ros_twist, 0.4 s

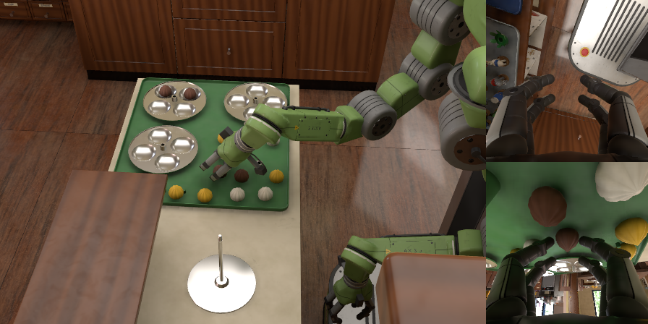R 581 -19 856, 51 -26 -82, 45 89 0, 37, tips 18 -27 146, 18 27 146, -18 26 146, -18 -26 146. L 213 188 560, 0 0 -100, -94 -34 0, 39, tips 18 27 147, 18 -27 147, -18 -27 147, -18 27 147. Base. Camera 397 997 1889, 8 -70 -71, -99 -12 1

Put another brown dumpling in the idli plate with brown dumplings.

right_twist: {linear: {x: 0.000, y: 0.000, z: 0.000}, angular: {x: 0.00, y: 0.00, z: 0.00}}
right_gripper: {position: 0.031}
right_thumb: {thumb_x: 0.000, thumb_y: -0.003, thumb_z: 0.000}
right_index: {index_x: 0.000, index_y: 0.006, index_z: 0.000}
right_middle: {middle_x: 0.000, middle_y: -0.009, middle_z: 0.000}
right_ring: {ring_x: 0.000, ring_y: 0.009, ring_z: 0.000}
left_twist: {linear: {x: 0.000, y: 0.000, z: 0.000}, angular: {x: 0.00, y: 0.00, z: 0.00}}
left_gripper: {position: 0.039}
left_thumb: {thumb_x: 0.000, thumb_y: 0.000, thumb_z: 0.000}
left_index: {index_x: 0.000, index_y: 0.000, index_z: 0.000}
left_middle: {middle_x: 0.000, middle_y: 0.000, middle_z: 0.000}
left_ring: {ring_x: 0.000, ring_y: 0.000, ring_z: 0.000}
cmd_vel: {linear: {x: 0.000, y: 0.000}, angular: {z: 0.000}}
